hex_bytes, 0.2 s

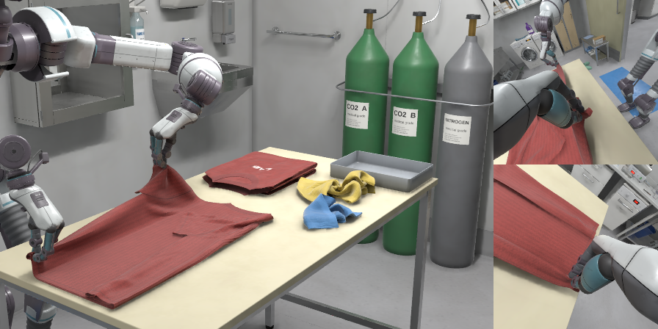R -500 702 1575, -23 96 16, 78 28 -57, 0, tips 18 47 153, 30 61 154, 5 64 154. L -256 600 2009, -19 97 14, 59 0 80, 0, tips 22 -47 154, 35 -62 155, 6 -61 154. Base. Camera 764, 0 29 96, 100 0 0

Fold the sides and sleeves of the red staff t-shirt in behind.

7FD8517CB8547F77FCFFF80080080080080080080080080070D8097697FC853801FF6800800800800800800800800800800800800
